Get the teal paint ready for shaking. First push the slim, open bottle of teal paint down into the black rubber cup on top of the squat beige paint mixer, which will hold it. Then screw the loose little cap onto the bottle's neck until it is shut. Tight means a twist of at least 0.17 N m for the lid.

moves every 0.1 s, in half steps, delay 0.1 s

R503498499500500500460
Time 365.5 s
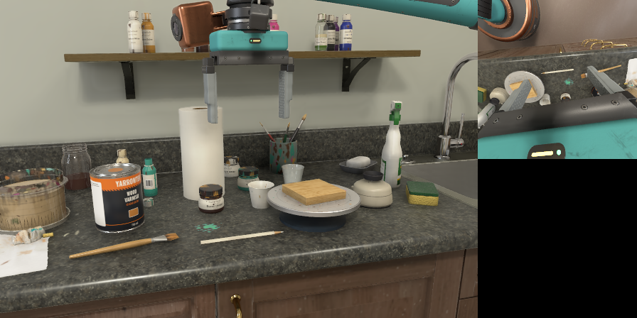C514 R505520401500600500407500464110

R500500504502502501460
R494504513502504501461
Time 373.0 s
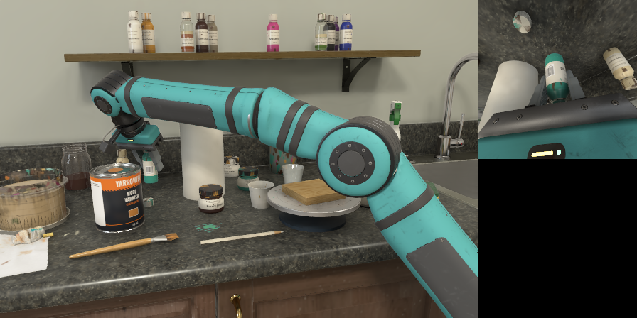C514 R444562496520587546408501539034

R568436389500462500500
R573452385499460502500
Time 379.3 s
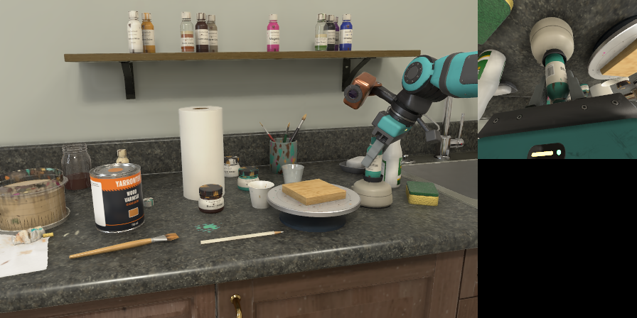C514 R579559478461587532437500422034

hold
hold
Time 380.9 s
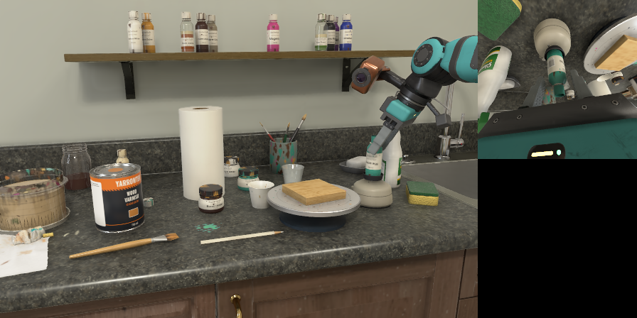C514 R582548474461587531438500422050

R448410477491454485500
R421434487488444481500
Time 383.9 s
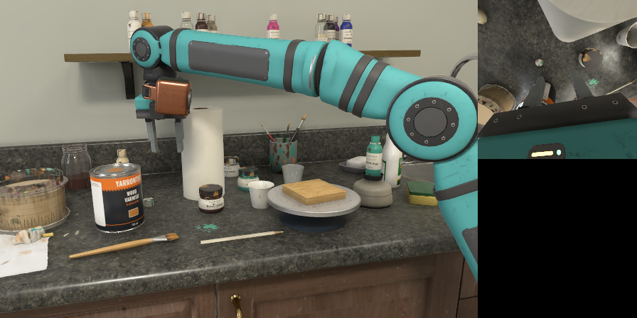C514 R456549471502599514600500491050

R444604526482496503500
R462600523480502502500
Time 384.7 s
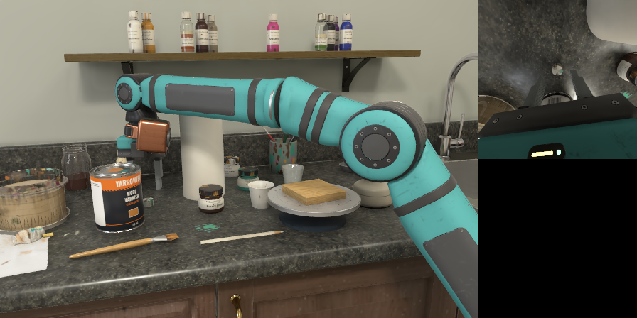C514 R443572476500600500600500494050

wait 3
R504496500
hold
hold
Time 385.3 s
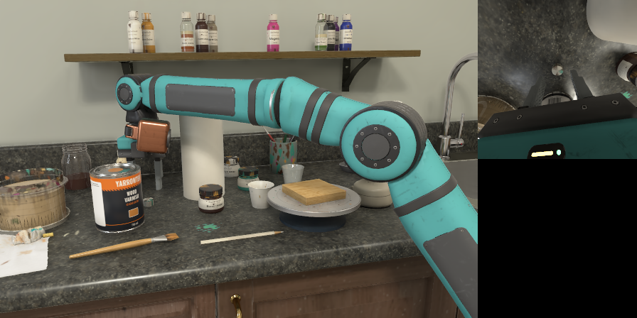C514 R443572476500600500600500494050

hold
hold
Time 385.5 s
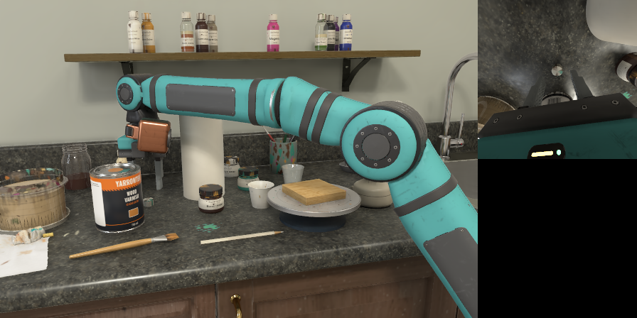C514 R443572476500600500600500494050

hold
R504500498500494500497
R503506499500490500500
R503520499500482500500
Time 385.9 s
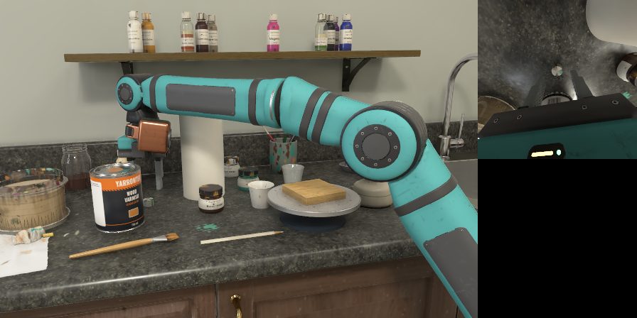C514 R443572476500600500600500495048

R503530499500476500500
R503540499500476500500
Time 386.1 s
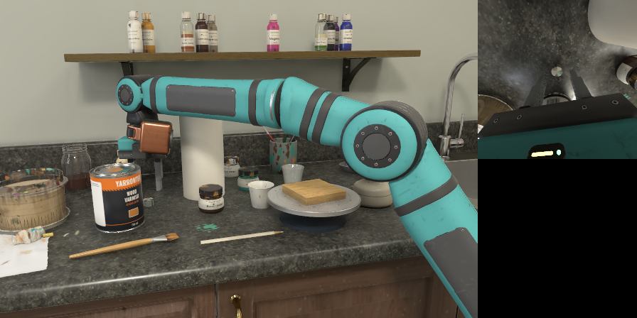C514 R443573476500600500600500499047

R504540498500480500500
R503534499499486502500
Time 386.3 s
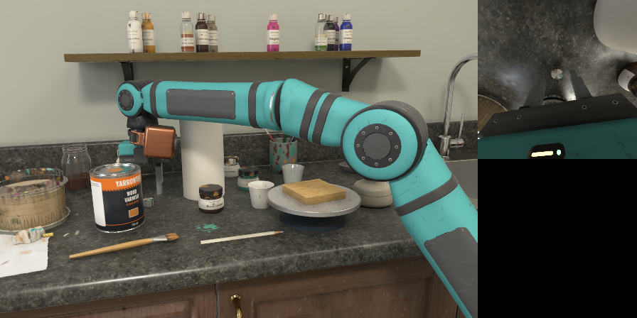C514 R443577476500600500600500506047

R504524498
R503514499
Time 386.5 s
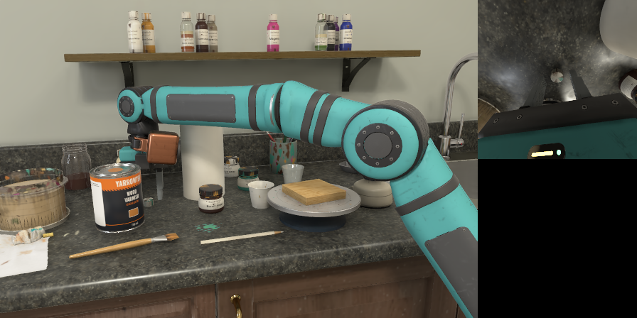C514 R443580476500600500599500510047

R503508499500498500500
hold
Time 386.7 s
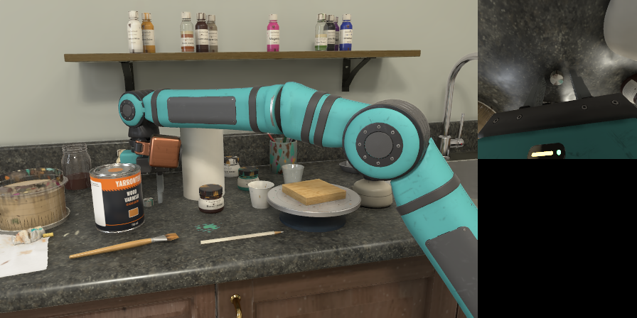C514 R443582476500600500599500512047

hold
hold
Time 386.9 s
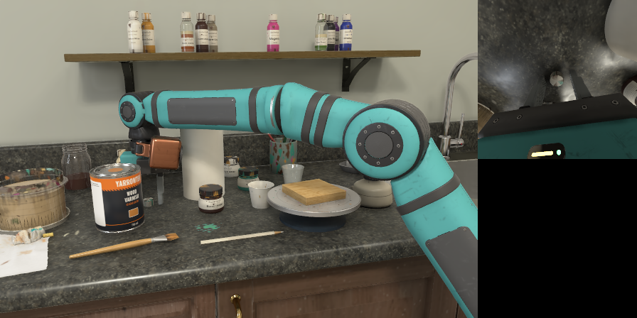C514 R443582476500600500599500512047

hold
hold
R504496498500500500460
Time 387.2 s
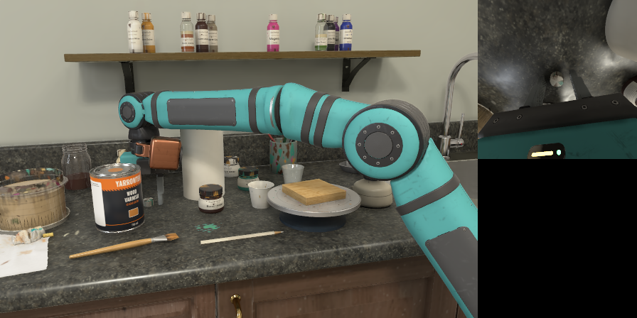C514 R443582477500600500599500512047

R503496499500500500460
R503496499500500500463
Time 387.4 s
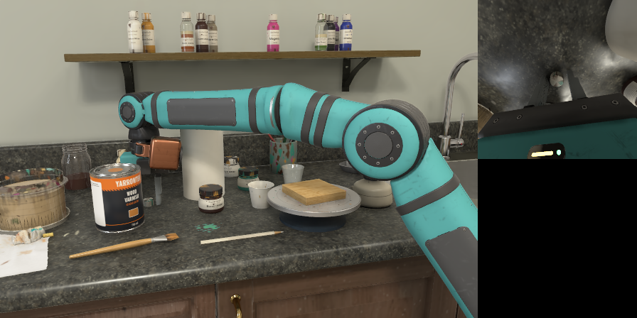C514 R443582476500600500599500512026

hold
R501494498
R502490497502502501500
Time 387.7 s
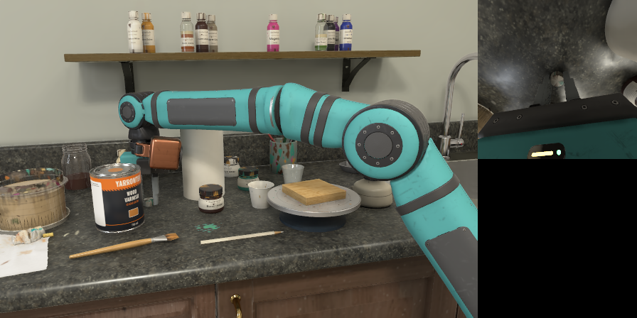C514 R443582477500600500599500512023

R502478497502506501500
R504462498502512501500
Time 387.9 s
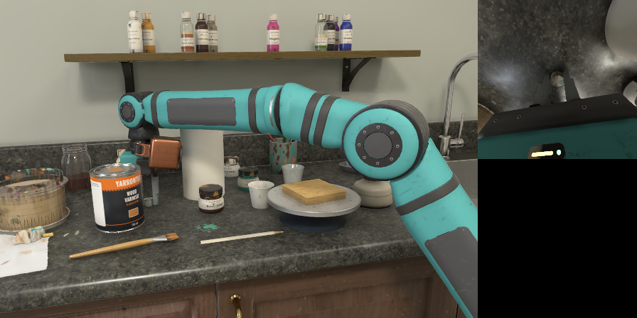C514 R443582477500600500599500512023

R508436495503516499500
R514408492507520500500
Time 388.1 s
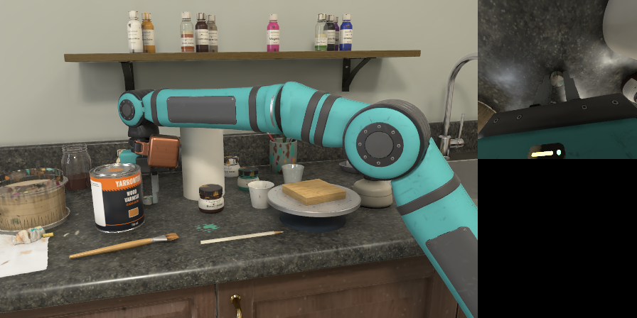C514 R443580476500600500600500510023

R524384484513518501500
R534372479519514500500
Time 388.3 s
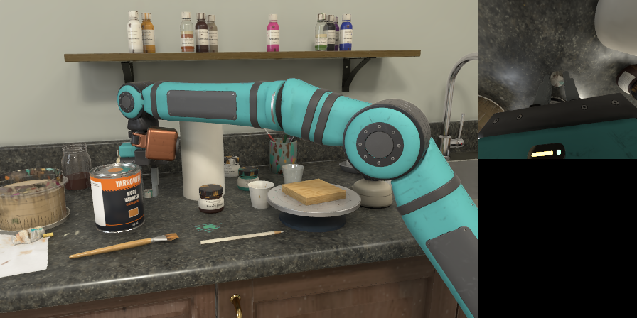C514 R444575476500600501600500505023

R549374474521512501500
R563380473522512499500
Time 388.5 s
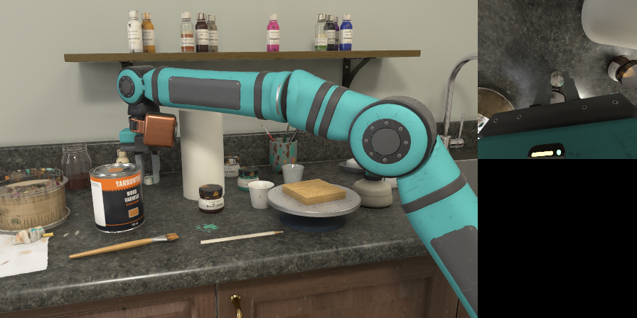C514 R446565475500600505600500500023

R583394476516518501500
R603410482510526499500
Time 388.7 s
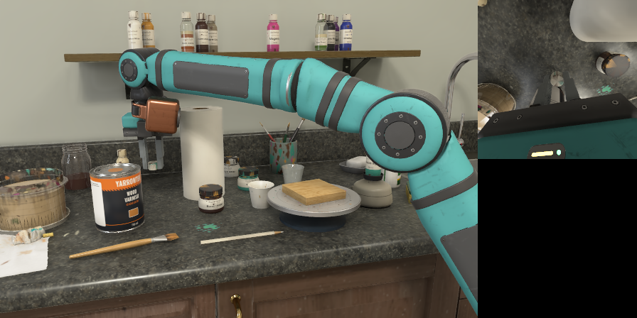C514 R450556473500599511600500497023

R621432488500534500500
R631450494496538500500
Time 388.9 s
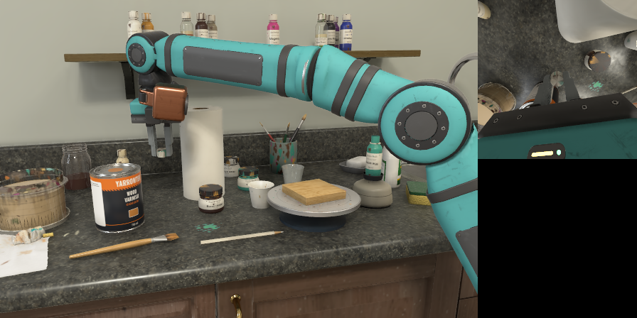C514 R457548471501599515600500491023

R637462495493538500500
R640468498493534500500
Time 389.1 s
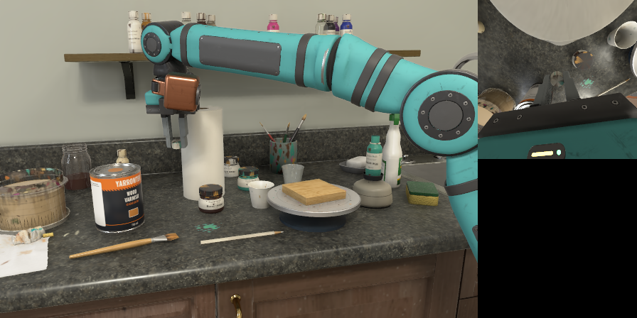C514 R467544471502599514598500481023

R642472499494528501500
R645474501494524501500
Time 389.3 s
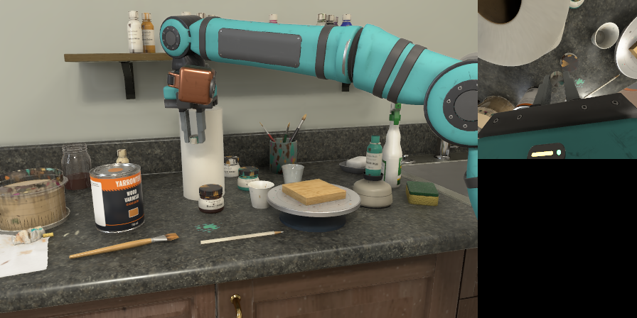C514 R477542471503599512596500472023

R649474503496520502500
R651476504497518501500
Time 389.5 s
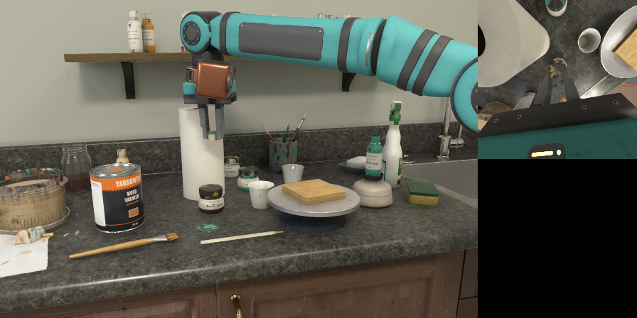C514 R488540471504599510594500465023

R649476506497516501500
R648478505497514501500
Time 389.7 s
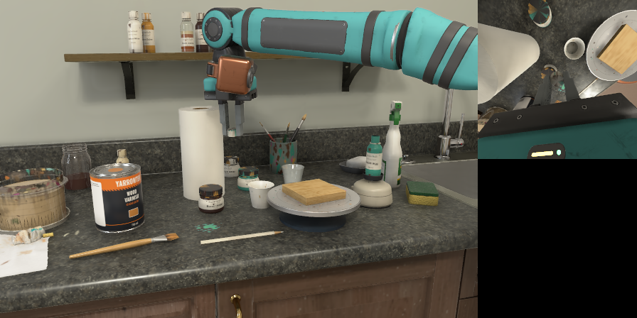C514 R500538472503600509592500460023

R648478505497514501500
R649478506500512500500
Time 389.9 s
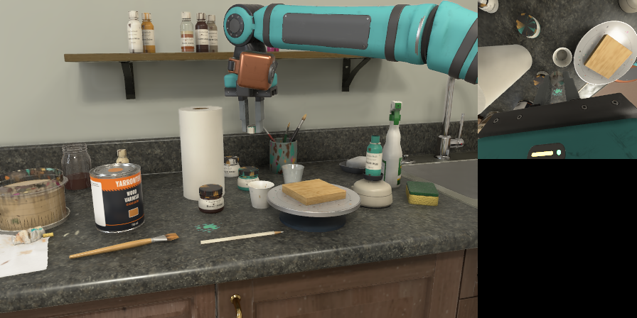C514 R511536472504600508590500457023

R651476504500512500500
R649476506500512500500
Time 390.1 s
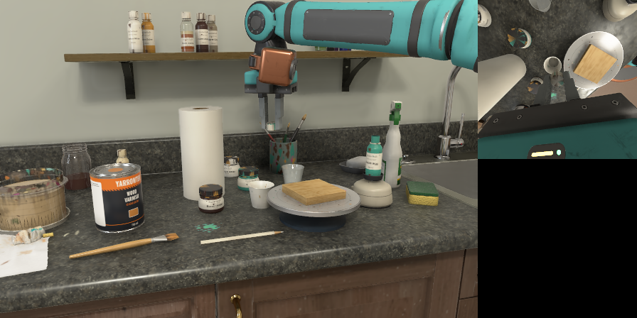C514 R522535473503600507589500454023

R648478505498514499500
R648478505497516501500
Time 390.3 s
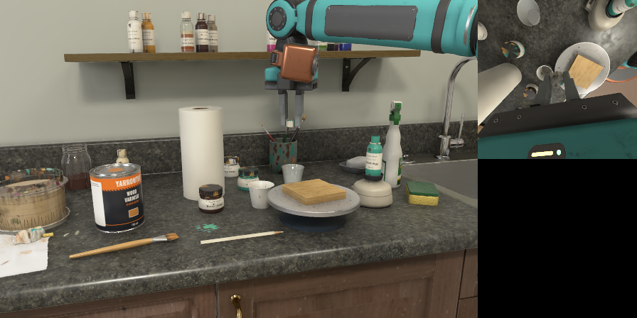C514 R534533474503600507587501451023

R647480502497520501500
R647480502496522502500
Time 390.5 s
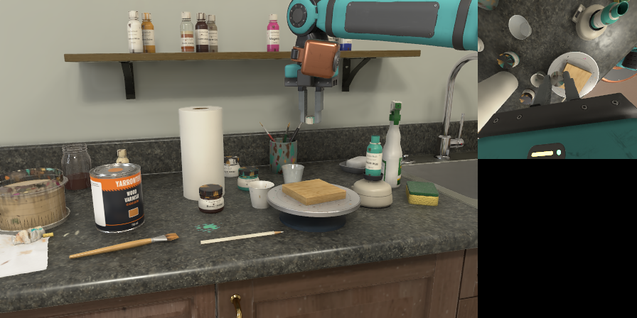C514 R545532474504600506585500448023

R643482501496526502500
R637484500493528503500
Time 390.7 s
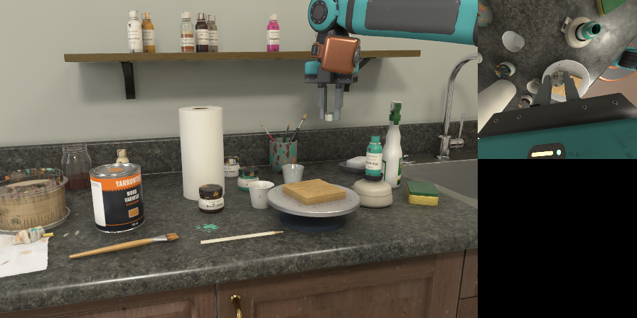C514 R557530475503600505582500443023

R620486499493530503500
R595488498493526503500
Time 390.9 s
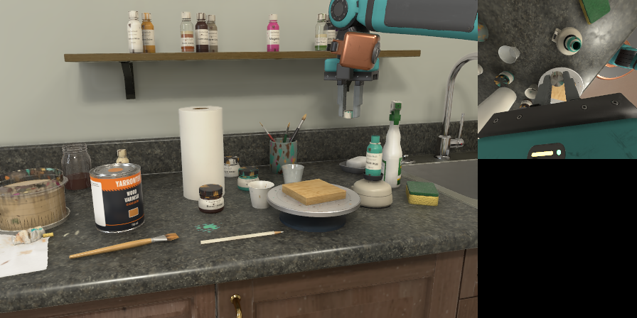C514 R568529475502600503578500437023

R565492498495520504500
R539494498498514503500
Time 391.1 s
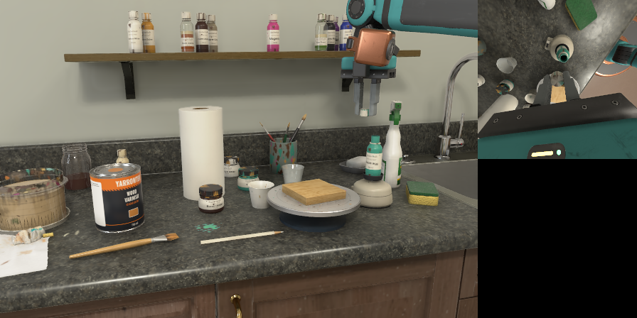C514 R576528475501600501572500431023

R523496498499508502500
hold
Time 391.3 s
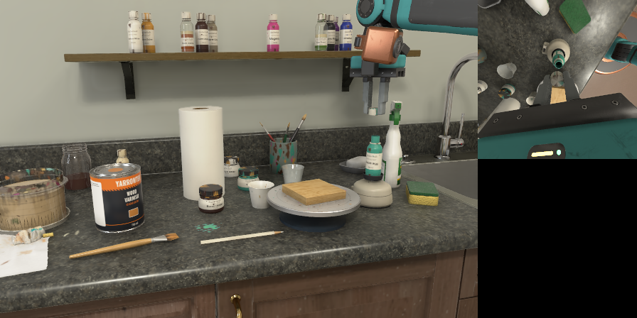C514 R580528475500600500569500428023

hold
hold
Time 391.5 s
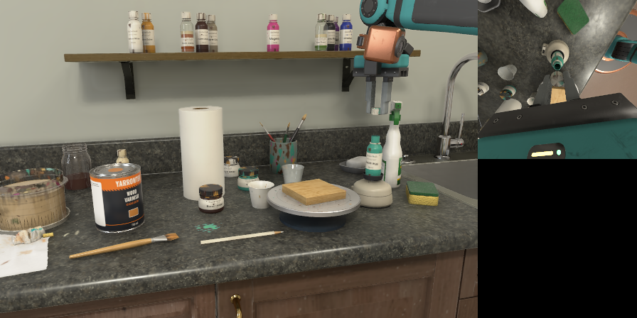C514 R581528475500600500568500427023

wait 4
R499500497
hold
hold
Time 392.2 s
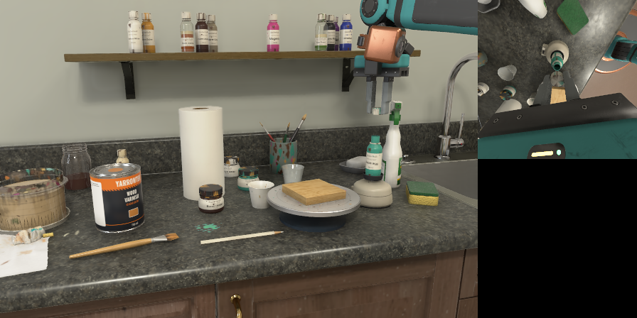C514 R581528475500600500568500427023

R499498497
hold
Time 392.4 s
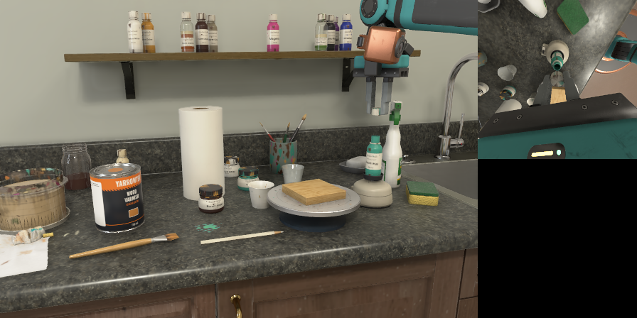C514 R581528475500600500568500427023

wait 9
R501506498500494500500
R501516498500488500500
R501534498500476500500
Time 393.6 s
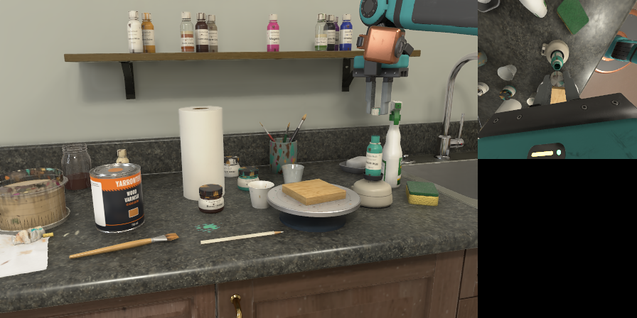C514 R581528475500600500568500427023

R503548499500468500500
R503552499500470500500
